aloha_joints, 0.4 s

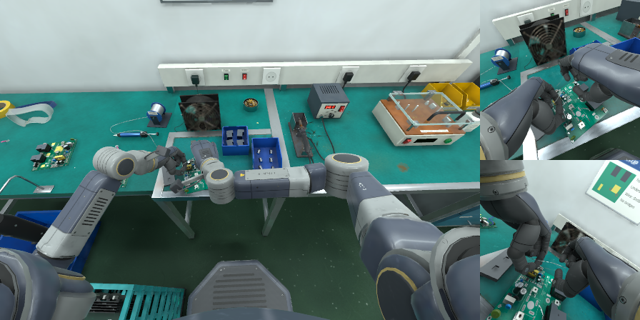R joints 8 57 -98 93 -10 -66 93, 499 132 78, 42 27 -86, 84 24 49, 6, tips 17 32 106, 18 62 108, 6 44 74, -10 40 66, -21 39 60. L joints 76 43 -87 108 51 -65 32, 464 172 58, -8 -43 -90, -100 3 7, 0, tips 16 -42 107, 19 -51 108, 6 -44 65, -10 -42 57, -21 -41 52. Torso joints 504. Base. Head -2 54. Camera 106 -2 605, 58 -2 -81, -4 -100 0
[1.321, 0.749, -1.523, 1.889, 0.896, -1.131, 0.560, 0.00, 0.016, -0.042, 0.107, 0.019, -0.051, 0.108, 0.006, -0.044, 0.065, -0.010, -0.042, 0.057, -0.021, -0.041, 0.052, 0.145, 0.999, -1.707, 1.626, -0.174, -1.147, 1.619, 0.07, 0.017, 0.032, 0.106, 0.018, 0.062, 0.108, 0.006, 0.044, 0.074, -0.010, 0.040, 0.066, -0.021, 0.039, 0.060, 0.504, 0.000, 0.000, 0.000, -0.040, 0.948]

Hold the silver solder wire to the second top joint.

[1.321, 0.749, -1.523, 1.889, 0.896, -1.131, 0.560, 0.00, 0.018, -0.047, 0.104, 0.019, -0.047, 0.105, 0.006, -0.044, 0.065, -0.010, -0.042, 0.057, -0.021, -0.040, 0.053, 0.145, 0.999, -1.707, 1.627, -0.174, -1.148, 1.619, 0.00, 0.017, 0.037, 0.106, 0.019, 0.054, 0.108, 0.006, 0.044, 0.074, -0.010, 0.040, 0.066, -0.021, 0.039, 0.060, 0.504, 0.000, 0.000, 0.000, -0.040, 0.948]
